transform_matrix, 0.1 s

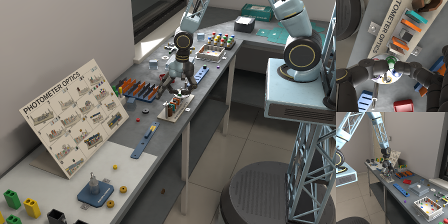R 552 1 59, 6 1 -100, 97 25 6, 8, tips 0 -18 158, 30 100 174, 0 14 160, -30 94 176. Base. Camera 255 1297 888, 22 -79 -58, -97 -25 -1
matrix: -0.254 0.965 0.060 0.552 0.967 0.253 0.009 0.001 -0.006 0.060 -0.998 0.059; gripper: 0.008; thumb: 0.000 -0.018 0.158; index: 0.030 0.100 0.174; middle: 0.000 0.014 0.160; ring: -0.030 0.094 0.176
base: 0.000 0.000 0.000

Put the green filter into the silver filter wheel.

matrix: -0.254 0.965 0.061 0.552 0.967 0.254 0.009 0.002 -0.007 0.061 -0.998 0.056; gripper: 0.000; thumb: 0.000 -0.013 0.156; index: 0.030 0.100 0.175; middle: 0.000 0.005 0.156; ring: -0.030 0.095 0.176
